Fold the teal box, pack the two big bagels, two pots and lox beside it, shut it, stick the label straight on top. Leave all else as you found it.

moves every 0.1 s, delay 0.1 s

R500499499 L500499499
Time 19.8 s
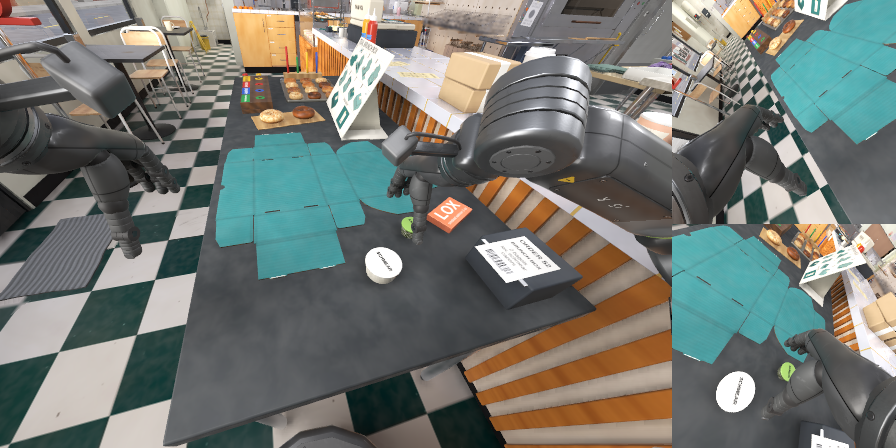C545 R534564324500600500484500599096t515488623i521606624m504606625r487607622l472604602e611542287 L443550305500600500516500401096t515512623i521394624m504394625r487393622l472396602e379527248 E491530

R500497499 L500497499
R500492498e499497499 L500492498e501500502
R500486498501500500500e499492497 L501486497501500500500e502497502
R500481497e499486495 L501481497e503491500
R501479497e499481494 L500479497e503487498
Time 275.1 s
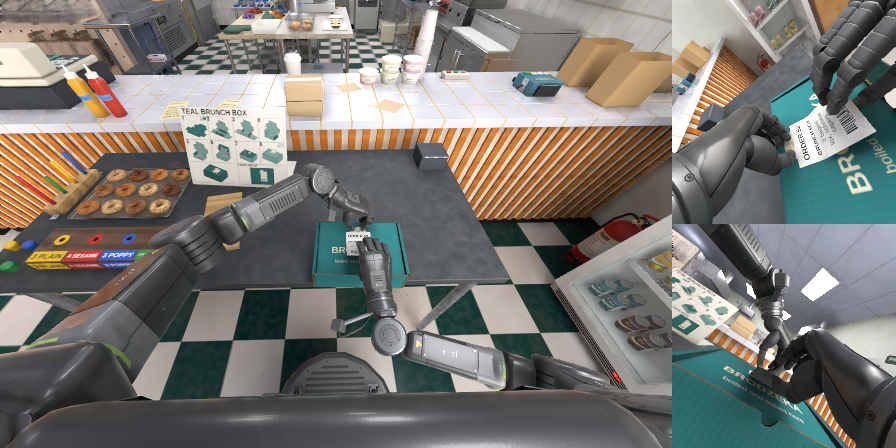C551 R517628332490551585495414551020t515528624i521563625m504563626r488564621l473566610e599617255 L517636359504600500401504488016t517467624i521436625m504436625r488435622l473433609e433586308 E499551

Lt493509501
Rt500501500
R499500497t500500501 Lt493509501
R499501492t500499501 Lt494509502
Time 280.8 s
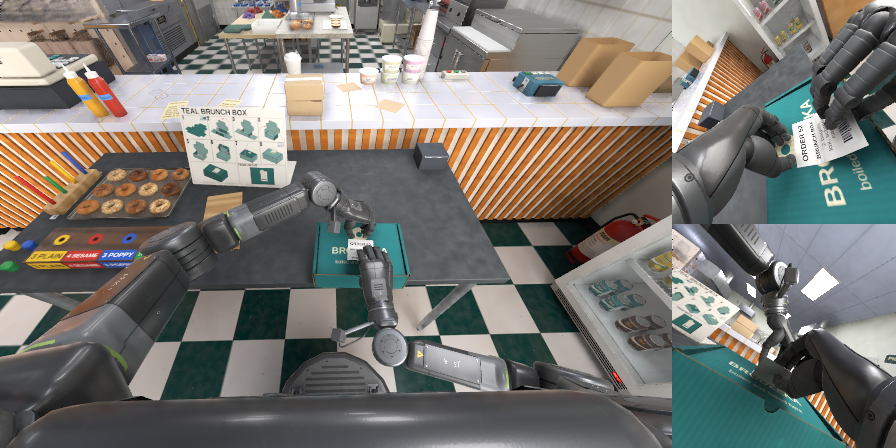C551 R518630327489551585495414551007t515535624i521558625m504557626r488559621l472559610e600617252 L518636351503600501402503482021t514472625i521435625m504436625r488435622l473433609e428588306 E499551

R499501495t500504500i500495500m500494500r500495500l500494500
Rt500505500i500494500m500496499r500495500 Lt499498500
Rt500505500r500496500
R500501500t500505500i500498500 Lt500498500
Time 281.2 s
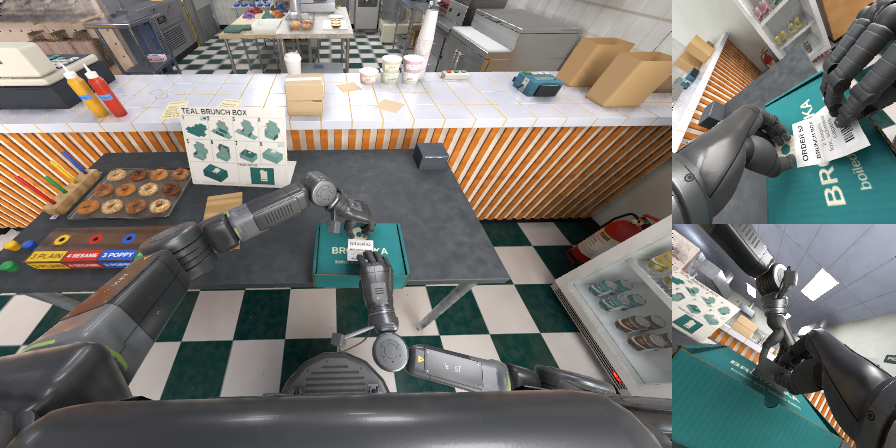C551 R518630326490551585495414551000t515538625i521553626m504552626r487552622l472553610e600617251 L518636352503600501402503482021t514472625i521435625m504436625r488435622l473433609e428588306 E499551

R500501499t501504498i500496498m500498499r500494500l500496500
Rt501506498i499495498m500497499 Lt500498499
Rt500507497i499494498m500495499
Lt500497499
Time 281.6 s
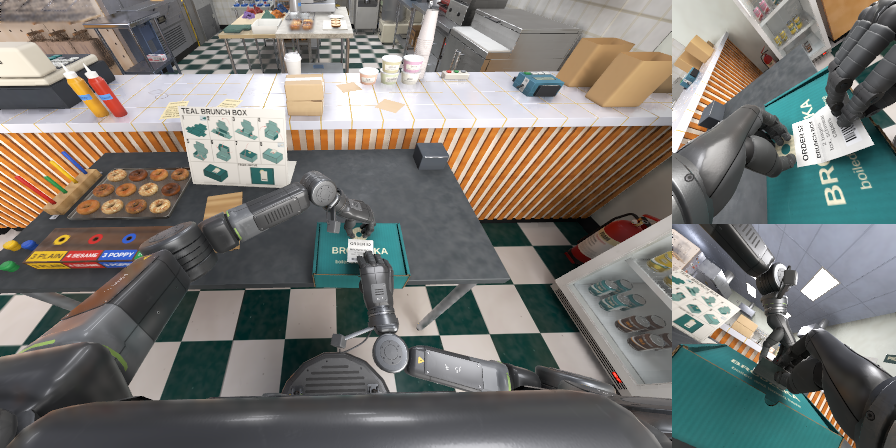C551 R518631325490552585495414551000t515539625i521552626m504551625r487547622l472549610e600617251 L518636352503600501402503482021t515472624i521435625m504436625r488435622l473433609e428588306 E499551

hold
R500500500m500497499 Lt500497500
hold
hold
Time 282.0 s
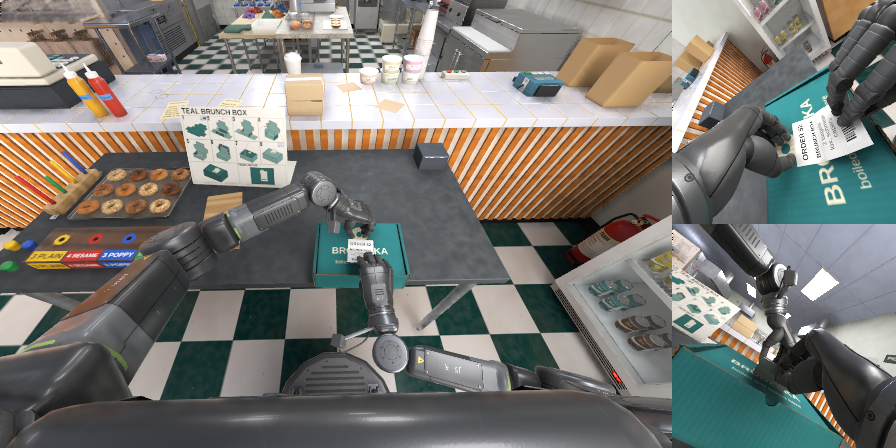C551 R518631325490551585495414551000t515539625i521551626m504550626r487547622l472549610e600617251 L518636352503600501402503482020t515471624i521435625m504436625r488435622l473433609e428588306 E499551

hold
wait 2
Lt500497499
hold
R501499500
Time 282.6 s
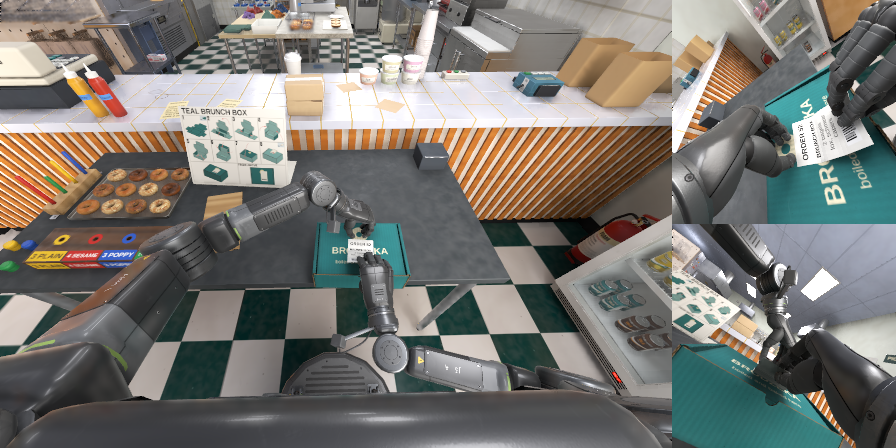C551 R518631325490551585495414551000t515539625i521551626m504550626r487547622l472549610e600617251 L518636352503600501402503482020t515470624i521435625m504436625r488435622l473433609e428588306 E499551

hold
Lt500498500
hold
R499497501
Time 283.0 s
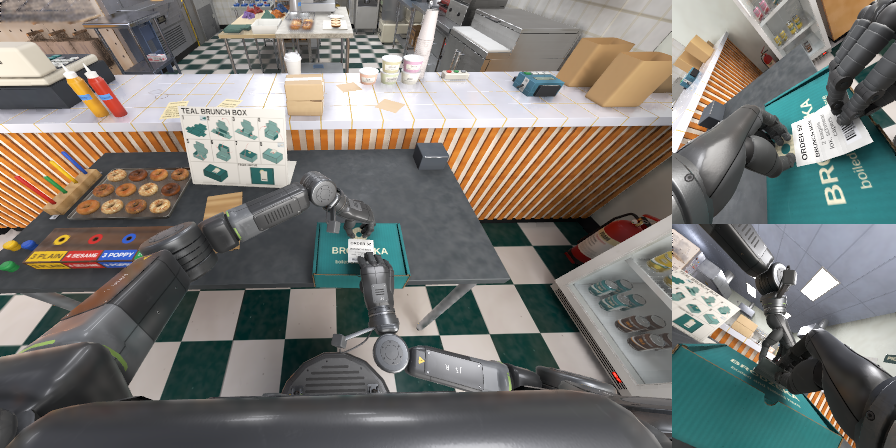C551 R518631325490551585495414551000t515539625i521551626m504550626r487547622l472549610e600617251 L518636352503600501402503482020t515470624i521435625m504436625r488435622l473433609e428588306 E499551

R499490503
R499483507
R500478509 Lt501498500
R500478510e502496511
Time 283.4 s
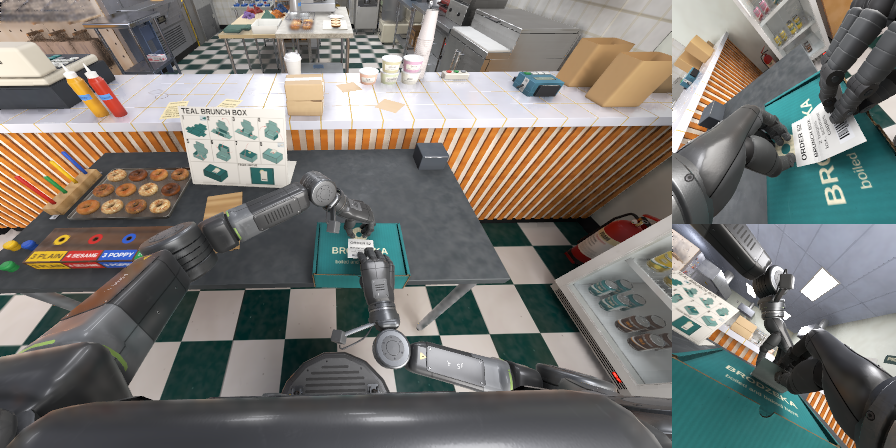C551 R518625328490552585495414551000t515539625i521551626m504550626r487547622l472549610e600617252 L518636352503600501402503482019t515470624i521435625m504436625r488435622l473433609e428588306 E499551

R500481508
R499484506
R500486504
R500487503t500507498i500496499m501496498 L500500500
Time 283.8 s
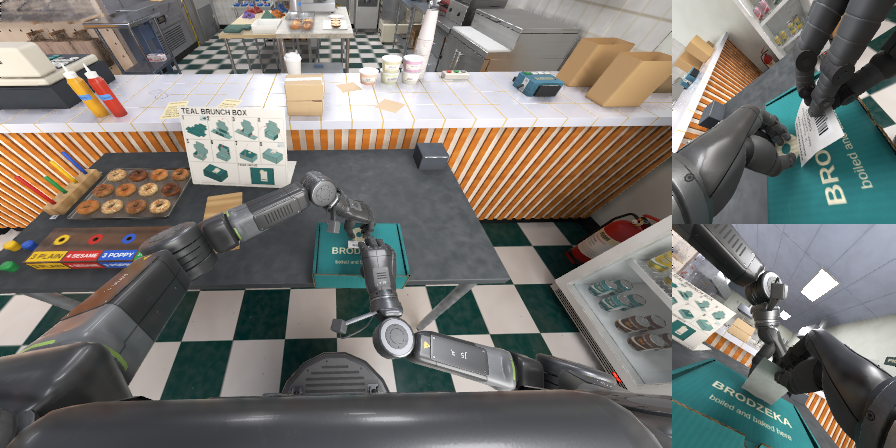C551 R518618330490551585495414551000t515539625i521551626m504550626r487547622l472549610e601616256 L518636352503600501402503482019t515470625i521435625m504436625r488435622l473433609e428588306 E499551

L498492502
R500497501 L493484503e493490504
R501499505500499500500 L479482503t500501500
R501499510500498500500 L465485502500501500500
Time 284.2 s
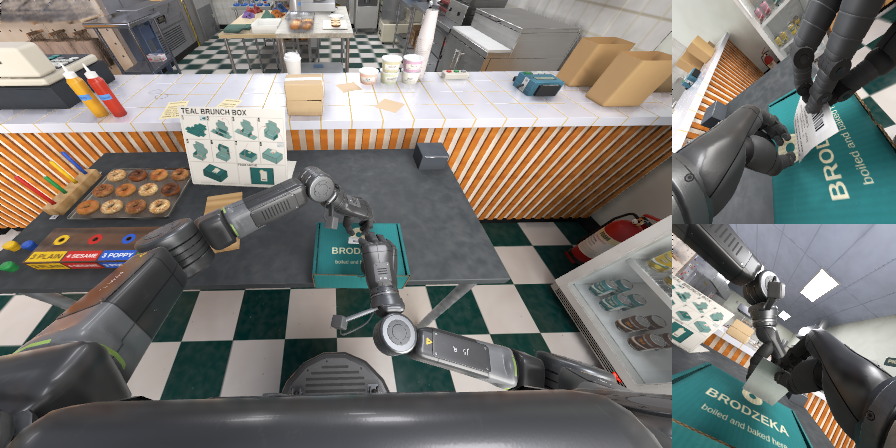C551 R518617331489552585495414551000t515538625i521551626m504549626r487547622l472549610e601615256 L514632352503600501402503482018t516469624i521435625m504436625r488435622l473433609e425586306 E499551

R501499514500497500500 L457487501
R500499514500497500500 L456487501
R501499514500497500500 L456488501500501500500
R501499512500498500500 L461489500
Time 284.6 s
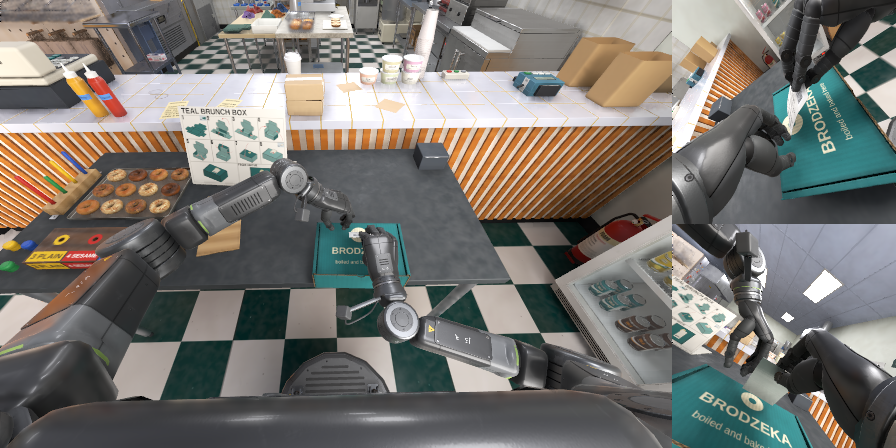C551 R519617337486552584493414551000t515538625i521551626m504549626r487547622l472549610e603613259 L497627353503600501402504483019t515470624i521435625m504436625r488435622l473433609e412584302 E499551

R501499507 L476492499
R500499502500499500500
L500499499
R501499499
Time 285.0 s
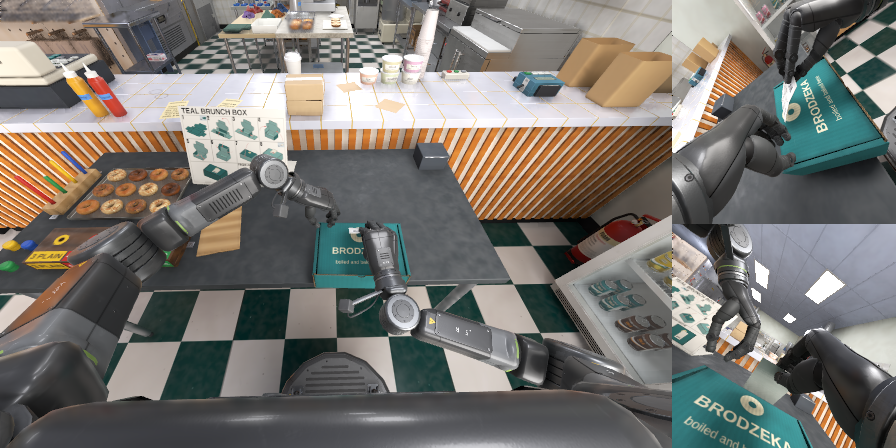C551 R519617339485552584492414551000t515538625i521551626m504549626r487547622l472549610e604613260 L491625353504600501401504484019t515470624i521435625m504436625r488435622l473433609e408583300 E499551

hold
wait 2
R499499498 L499499500
hold
R499499498
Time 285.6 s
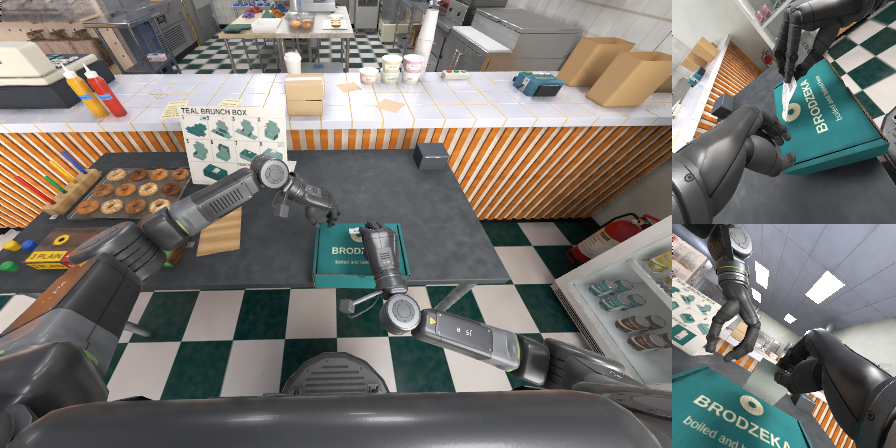C551 R519617339484552584492414551000t515538625i521551626m504549626r487547622l472549610e603613260 L491625353503600501401503484019t515470624i521435625m504436625r488435622l473433609e408583300 E499551

hold
hold
R499500499
R498501499
R497502498500501499500
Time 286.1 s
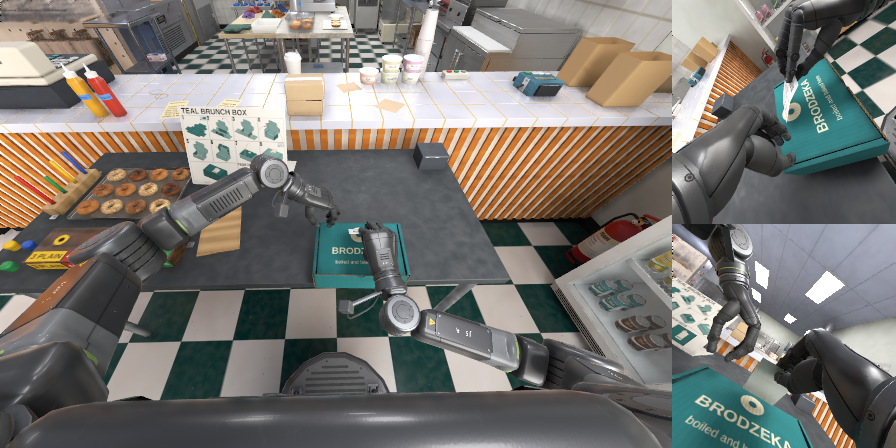C551 R518617339485552584492414551000t515538625i521551626m504549626r487547622l472549610e603613260 L491625353503600501401503484019t515470624i521435625m504436625r488435622l473433609e408583300 E499551

R496503498
R496504498500501499500
R498508495e498501500
R501513492
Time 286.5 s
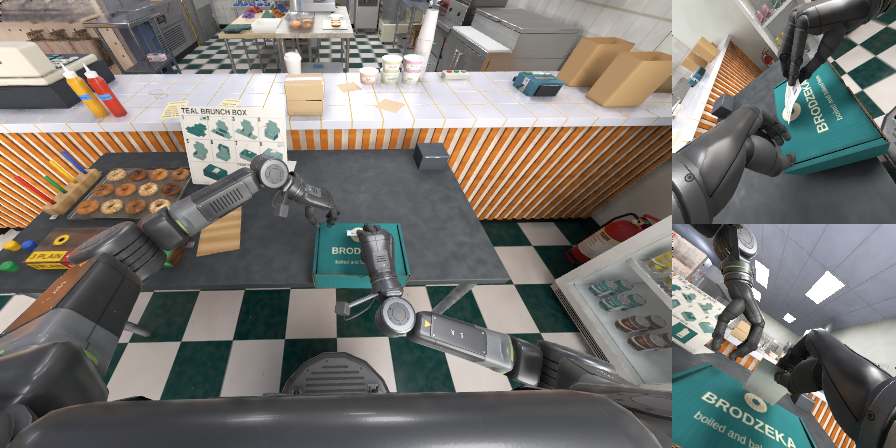C551 R517619338486552584492415551000t515538625i521551626m504549626r487547622l472549610e601614260 L491625353503600501401503484019t515470624i521435625m504436625r488435622l473433609e408583300 E499551

R503517488
R503519486
R502516487
R502513491
